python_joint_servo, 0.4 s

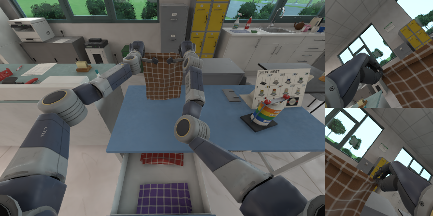R joints -20 76 40 40 -21 -17 -18, 864 -118 1214, 81 1 -59, 59 0 81, 0, tips 16 51 120, 28 54 125, 5 57 126, -12 50 122, -28 53 109. L joints 12 90 -84 41 0 -28 85, 863 121 1214, 81 0 -59, -59 0 -81, 0, tips 17 -47 122, 21 -58 126, 4 -51 123, -13 -49 122, -27 -51 110. Torso joints 612. Base. Head 0 44. Camera 118 1 1477, 72 0 -70, 0 -100 0
right.servo_j([-0.355, 1.326, 0.691, 0.698, -0.370, -0.300, -0.311])
right.gripper.move(0.000)
right.move_thumb(0.016, 0.051, 0.120)
right.move_index(0.028, 0.054, 0.125)
right.move_middle(0.005, 0.057, 0.126)
right.move_ring(-0.012, 0.050, 0.122)
right.move_little(-0.028, 0.053, 0.109)
left.servo_j([0.215, 1.564, -1.471, 0.707, -0.006, -0.491, 1.475])
left.gripper.move(0.000)
left.move_thumb(0.017, -0.047, 0.122)
left.move_index(0.021, -0.058, 0.126)
left.move_middle(0.004, -0.051, 0.123)
left.move_ring(-0.013, -0.049, 0.122)
left.move_little(-0.027, -0.051, 0.110)
torso.move(0.612)
base.move(0.000, 0.000, 0.000)
head.move(0.001, 0.769)

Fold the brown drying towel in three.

right.servo_j([-0.392, 1.219, 0.668, 0.829, -0.305, -0.346, -0.329])
right.move_thumb(0.020, 0.074, 0.106)
right.move_index(0.020, 0.037, 0.116)
right.move_middle(0.005, 0.046, 0.120)
left.servo_j([0.280, 1.518, -1.496, 0.841, -0.042, -0.560, 1.519])
left.move_thumb(0.020, -0.075, 0.105)
left.move_index(0.019, -0.034, 0.115)
left.move_middle(0.005, -0.046, 0.121)
left.move_little(-0.027, -0.052, 0.110)
torso.move(0.610)
